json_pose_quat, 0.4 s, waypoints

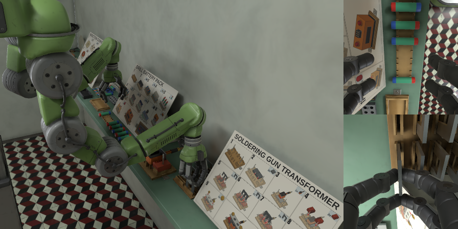R 504 -256 70, 0 -20 -98, 100 0 0, 0, tips 18 -7 145, 18 6 146, -18 5 145, -18 -4 145. L 443 369 154, 0 0 -100, -100 1 0, 66, tips 18 41 146, 18 -41 146, -18 -41 146, -18 41 147. Base. Camera -44 -915 787, 49 74 -47, 85 -52 6
{"right": {"position": [0.504, -0.256, 0.070], "rotation": [0.069, 0.703, 0.705, -0.071], "gripper": 0.000, "thumb": [0.018, -0.007, 0.145], "index": [0.018, 0.006, 0.146], "middle": [-0.018, 0.005, 0.145], "ring": [-0.018, -0.004, 0.145]}, "left": {"position": [0.443, 0.369, 0.154], "rotation": [0.002, -0.703, 0.711, 0.001], "gripper": 0.066, "thumb": [0.018, 0.041, 0.146], "index": [0.018, -0.041, 0.146], "middle": [-0.018, -0.041, 0.146], "ring": [-0.018, 0.041, 0.147]}, "base": [0.000, 0.000, 0.000]}

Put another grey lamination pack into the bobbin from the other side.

{"right": {"position": [0.500, -0.224, 0.134], "rotation": [0.059, 0.702, 0.705, -0.079], "thumb": [0.018, 0.022, 0.126], "index": [0.018, -0.036, 0.111], "middle": [-0.018, -0.035, 0.112], "ring": [-0.018, 0.037, 0.111]}, "left": {"position": [0.442, 0.368, 0.154]}}
